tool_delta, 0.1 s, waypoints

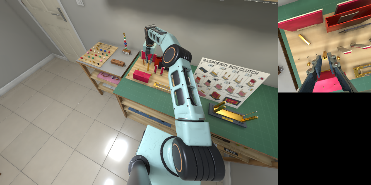R 92 591 699, 6 99 11, 91 -1 -41, 22. Base. Camera 720, 0 85 52, 100 0 0

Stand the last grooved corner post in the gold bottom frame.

R498499510500500500500 B500499500
